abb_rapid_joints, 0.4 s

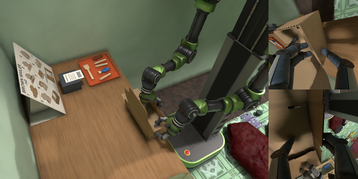R joints -20 4 101 5 -82 -152, 447 -25 45, -36 26 -90, -93 0 37, 67, tips 0 -62 148, 12 20 147, -12 23 146. L joints -11 -7 111 -11 -74 -90, 503 95 55, 30 -55 -78, 44 81 -40, 30, tips 0 31 144, 12 -22 144, -12 -10 142. Torso joints 652. Base. Camera 915 513 1019, -34 -56 -76, -88 46 5
T_ROB_R: MoveAbsJ [-19.7,3.9,100.6,4.6,-82.5,-152.1], vmax, fine, tool0;
T_ROB_R: g_MoveTo 66.9;
T_ROB_R: Set_thumb [0.0,-62.4,148.4];
T_ROB_R: Set_index [11.5,20.3,146.8];
T_ROB_R: Set_middle [-11.5,23.0,146.4];
T_ROB_L: MoveAbsJ [-10.6,-7.4,110.6,-11.4,-74.0,-90.4], vmax, fine, tool0;
T_ROB_L: g_MoveTo 30.1;
T_ROB_L: Set_thumb [0.0,31.1,143.6];
T_ROB_L: Set_index [11.5,-21.7,144.4];
T_ROB_L: Set_middle [-11.5,-10.3,141.6];
Set_torso [651.7];
Set_base [0.0,0.0,0.0];

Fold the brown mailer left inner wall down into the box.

T_ROB_R: MoveAbsJ [-19.4,5.2,96.5,6.4,-84.4,-152.3], vmax, fine, tool0;
T_ROB_R: g_MoveTo 52.5;
T_ROB_R: Set_thumb [0.0,-48.0,151.3];
T_ROB_R: Set_index [11.5,17.9,146.7];
T_ROB_R: Set_middle [-11.5,18.9,145.4];
T_ROB_L: MoveAbsJ [-18.2,5.2,100.9,-24.3,-103.0,-80.6], vmax, fine, tool0;
T_ROB_L: g_MoveTo 37.0;
T_ROB_L: Set_thumb [0.0,31.6,144.7];
T_ROB_L: Set_index [11.5,-26.1,146.1];
T_ROB_L: Set_middle [-11.5,-20.1,145.8];
Set_torso [650.6];
Set_base [-0.1,-0.1,0.0];
